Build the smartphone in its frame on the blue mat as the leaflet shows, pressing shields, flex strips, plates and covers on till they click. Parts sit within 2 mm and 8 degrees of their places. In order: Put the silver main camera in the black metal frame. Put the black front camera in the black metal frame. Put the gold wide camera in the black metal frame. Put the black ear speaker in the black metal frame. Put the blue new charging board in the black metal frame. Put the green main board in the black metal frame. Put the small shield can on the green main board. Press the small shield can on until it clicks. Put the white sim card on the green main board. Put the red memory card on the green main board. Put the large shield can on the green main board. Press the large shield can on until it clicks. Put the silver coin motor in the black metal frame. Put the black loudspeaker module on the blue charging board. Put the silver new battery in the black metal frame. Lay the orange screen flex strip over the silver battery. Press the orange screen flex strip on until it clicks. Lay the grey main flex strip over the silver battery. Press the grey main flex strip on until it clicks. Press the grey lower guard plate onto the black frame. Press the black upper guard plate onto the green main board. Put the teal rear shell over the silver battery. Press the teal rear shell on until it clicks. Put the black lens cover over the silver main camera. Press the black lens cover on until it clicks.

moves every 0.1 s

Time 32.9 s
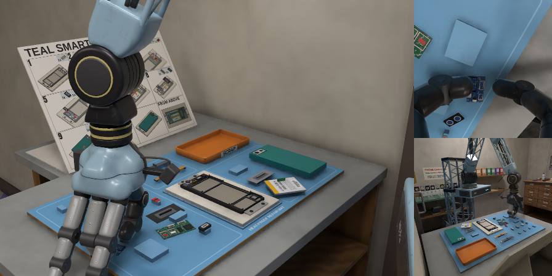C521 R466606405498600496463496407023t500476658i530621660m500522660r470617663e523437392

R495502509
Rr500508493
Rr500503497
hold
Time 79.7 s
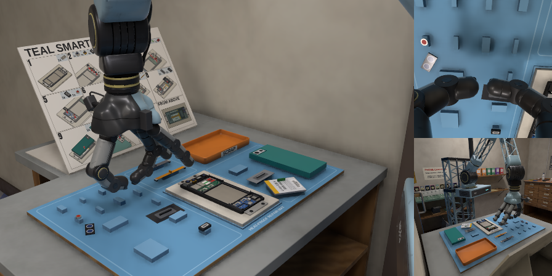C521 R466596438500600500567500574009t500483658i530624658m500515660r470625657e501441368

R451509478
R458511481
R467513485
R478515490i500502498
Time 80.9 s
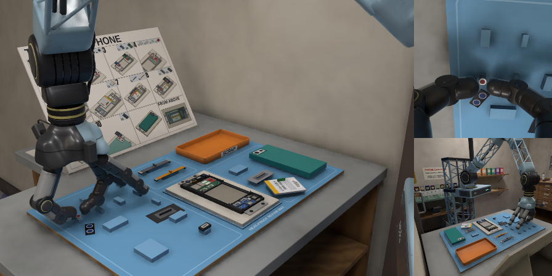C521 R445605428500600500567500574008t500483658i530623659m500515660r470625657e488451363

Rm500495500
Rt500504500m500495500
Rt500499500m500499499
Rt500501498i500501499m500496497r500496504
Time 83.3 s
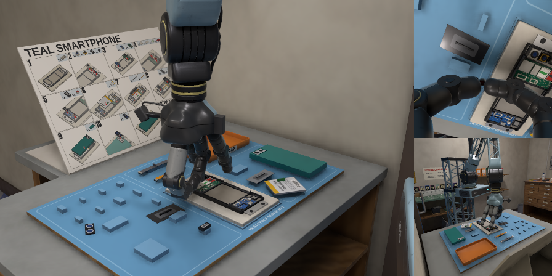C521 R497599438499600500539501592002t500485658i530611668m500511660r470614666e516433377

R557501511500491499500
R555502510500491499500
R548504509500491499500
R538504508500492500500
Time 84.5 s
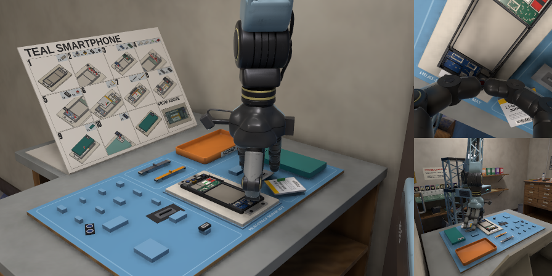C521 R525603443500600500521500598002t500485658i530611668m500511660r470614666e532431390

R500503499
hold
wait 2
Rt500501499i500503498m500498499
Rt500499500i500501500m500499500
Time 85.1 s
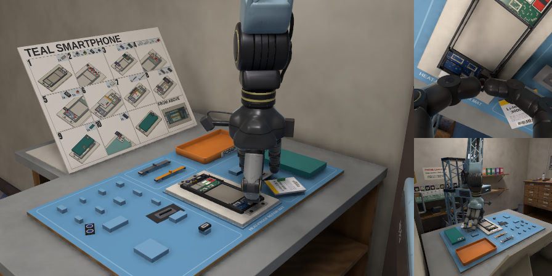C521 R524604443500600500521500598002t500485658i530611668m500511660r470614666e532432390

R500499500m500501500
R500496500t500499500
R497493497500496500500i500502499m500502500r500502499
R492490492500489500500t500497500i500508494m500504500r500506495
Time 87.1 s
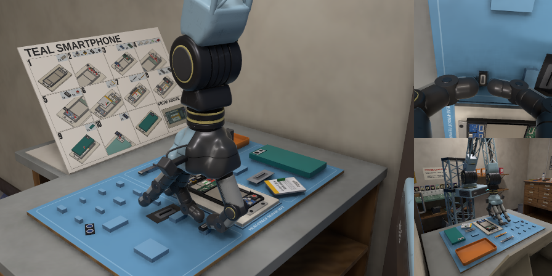C521 R501605419500600500426500567009t500483658i530622660m500515661r470620661e528429383

Rr500503497
Rr500503497
Rt500502500i500503497m500498500r500506494
Rt500505500m500494500r500507494
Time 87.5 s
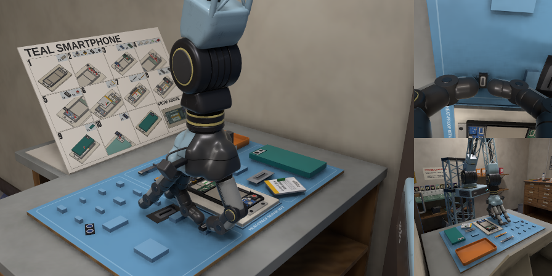C521 R501606419500600500426500567009t500483658i530621660m500515661r470618663e528430383

hold
Rt500505500m500494500
Rt500500499m500497498r500502498
Rt500501498i500501499m500496497r500498502
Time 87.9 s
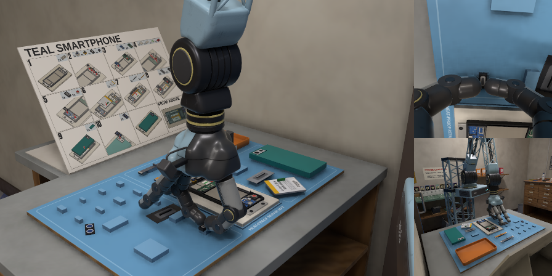C521 R501606419500600500426500567003t500486659i530621660m500512662r470624658e528430383

Ri500499501r500496504
Ri500498502r500496503
Rr500496503
Ri500498501r500496503
Rm500497498r500494504
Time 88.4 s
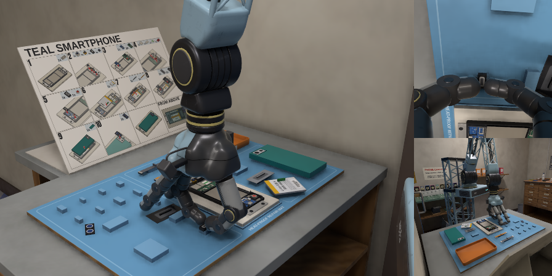C521 R501606419500600500426500567003t500485658i530618663m500511661r470618663e528430383

Ri500498501
R500497500i500495503r500495503
R503493502i500494504r500497502
R517484515501500501500
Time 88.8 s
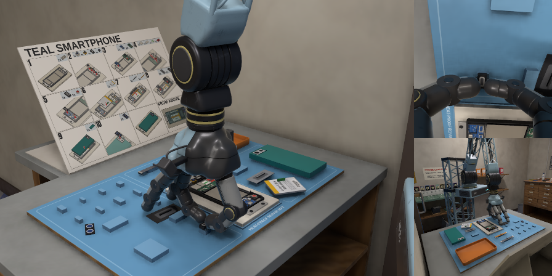C521 R501604420500600500426500567003t500485658i530613666m500511661r470611667e529429383

R532479529502499502500
R541491536502499502500e526495511
R539508534502499502500e511505520
R523512522e502507517
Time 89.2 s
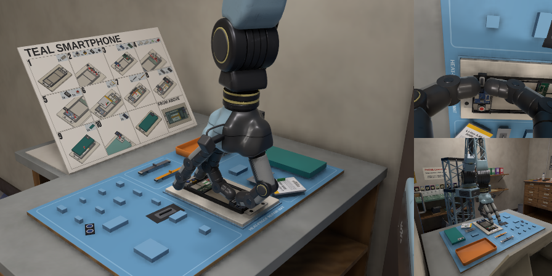C521 R516601432497600503425496566003t500485658i530611668m500511661r470610668e539427387

R510505509e500503506
Re498500499
hold
hold
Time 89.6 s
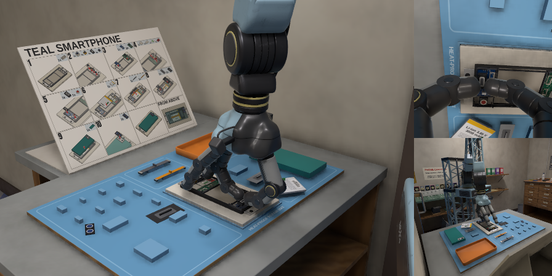C521 R518602435497600503425495566003t500485658i530611668m500511661r470610668e539428389

R500503499
R500506499499501499500
R500506500
hold
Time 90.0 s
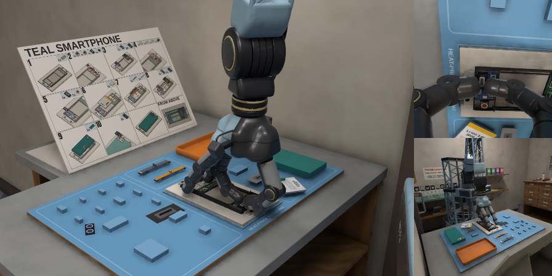C521 R518604434498600502425497566003t500485658i530611668m500511661r470610668e538429390

hold
R500500500500500500500m500498499
Rt500501500m500499500
Rt500499500m500501500
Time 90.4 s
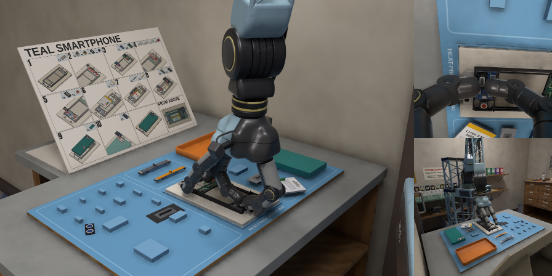C521 R518604435497600503425496566003t500485658i530611668m500512661r470611667e538429390

hold
Rt500498500m500502500
Rt500499500
hold
R500497500
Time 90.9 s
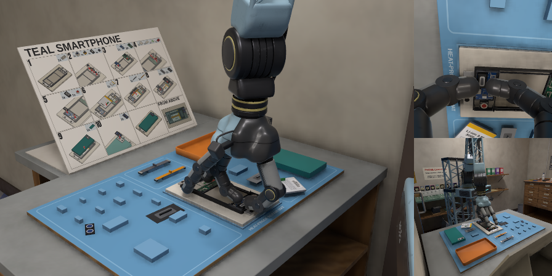C521 R518604435497600503425496566007t500483658i530611668m500513661r470611667e538429390

R500494500500501500500t500499500m500501500
R501493501500507500500t500496500i500503498m500505500r500503498
R503494502500516500500t500493500i500508494m500508500r500508494
R504495504499531500500t500490500i500511492m500511499r500511492
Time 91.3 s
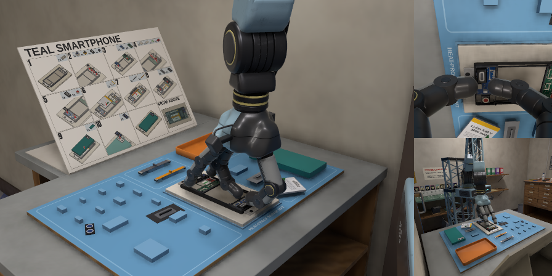C521 R519602435498600503433496574014t500480658i530613666m500518661r470614666e538428387

R507496506499545500500t500489500i500510493m500511500r500509493
R509497509499551499500t500488501i500506495m500511499r500506495
R511497511500552499500t500488501i500503497m500511501r500504497
R512497512500552499500t500490504m500510504
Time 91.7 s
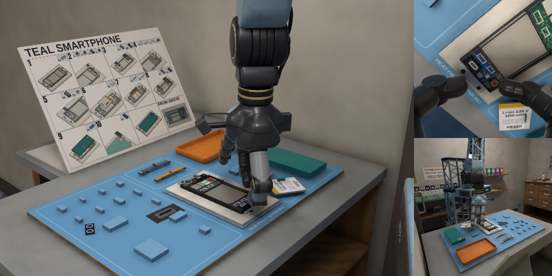C521 R523600438500600503498497600040t500467659i530623658m500531660r470623658e531429383

R513497512500552500500t500493503
R512498512499551500500t500497502
R513499512499551500500t500499500i500501500
R512499512500552500500
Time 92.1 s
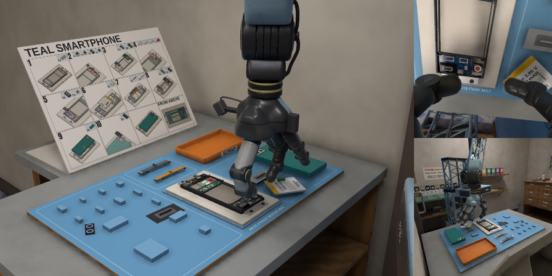C521 R528599443501600501568499573053t500461662i530625657m500537664r470625657e523432382

R512499512500552500500
R512499512500551500500t500499500
R513500512500551500500t500499501e473516500
R513501512500552500500e473518501
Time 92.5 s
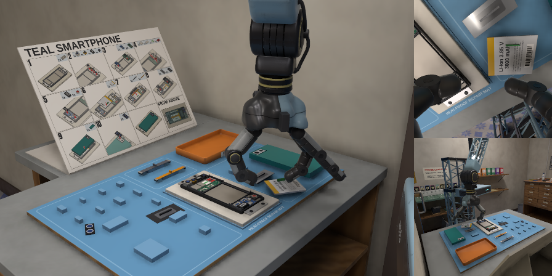C521 R534599448501600500600499505053t500461662i530625657m500537664r470625657e513437381

R512501512500552500500
R513501512500551500500
R512502511500551500500
R510503509500551500500
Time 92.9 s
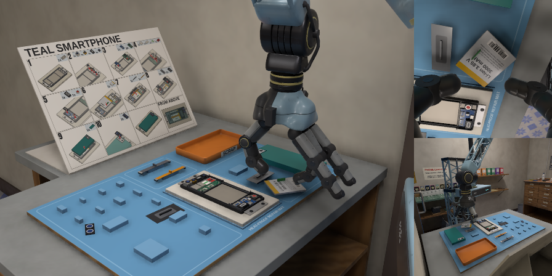C521 R538599453500600499581500442054t500460662i530625657m500537664r470625657e504445383

R508503508500548500500
R505504505500537500500
R503505503500524500500
R502503502501512499500
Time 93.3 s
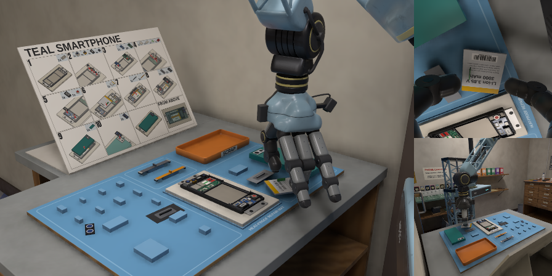C521 R541601456499600499529500404054t500460662i530625657m500537664r470625657e497452385

hold
R500500499500500500500
hold
hold
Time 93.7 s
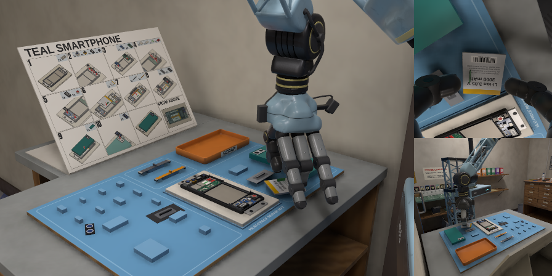C521 R541601456500600500526500403054t500460662i530625657m500537664r470625657e496452385

R500502499
R500505499
R500509500
R500510500
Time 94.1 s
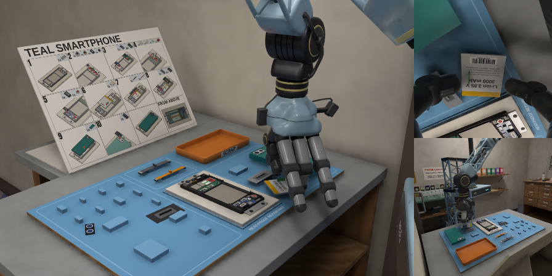C521 R541603456500600500526500403054t500460662i530625657m500537664r470625657e496453386

R500507500
hold
hold
Rt500501498m500499498
Rt500503499i500498502m500496499r500499501
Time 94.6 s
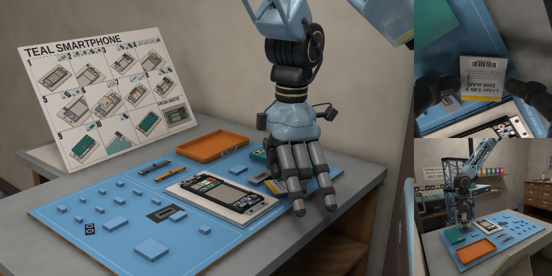C521 R541605456500600500526500403052t500461662i530625657m500537663r470625657e496454387

Rt500501498i500500499m500499498r500500499
R500501500t500500499m500500499
R500503500t500500499i500501499m500500498r500501499
Rt500503498m500496498
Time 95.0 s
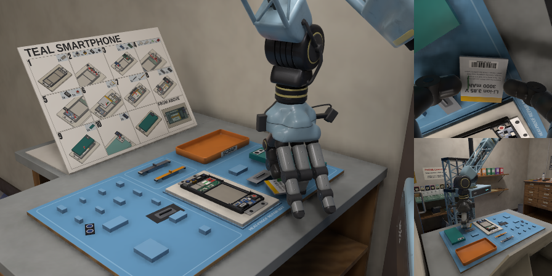C521 R541606456500600500526500403050t500462660i530621660m500535661r470621660e496455387

Rt500505498m500495498
Rt500501501i500503498m500499500r500503497
Rt500501501i500499501m500498500r500499501
Ri500496503r500497502
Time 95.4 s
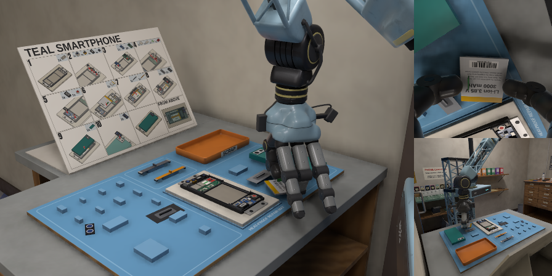C521 R541605456500600500526500403048t500463660i530623659m500534661r470621660e496455387

Rt500501500i500494505m500497499r500497503
Rr500497502
Ri500494504r500495504
hold
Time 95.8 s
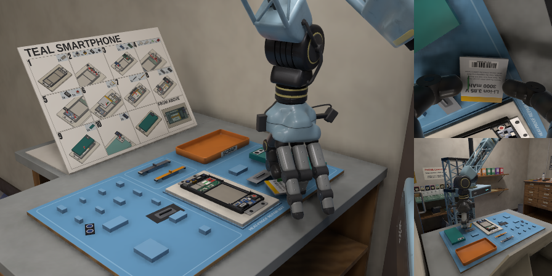C521 R541605456500600500526500403048t500463660i530615665m500534661r470616664e496455387

Ri500495503r500495503
Ri500497502m500498499r500497502
R500498500r500497502
R500494500e498499496
R499492499500494500500
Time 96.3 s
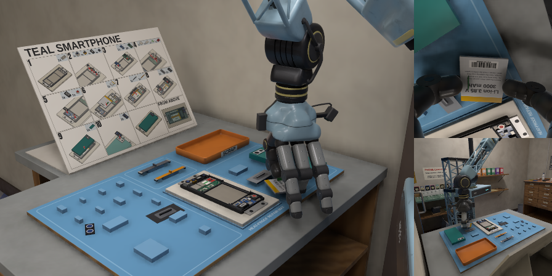C521 R541604456500600500526500403048t500463660i530611667m500534661r470612667e495454387

R498491499500485500500
R497492499500471500500
R496493499500458500500
R492494498500451500500
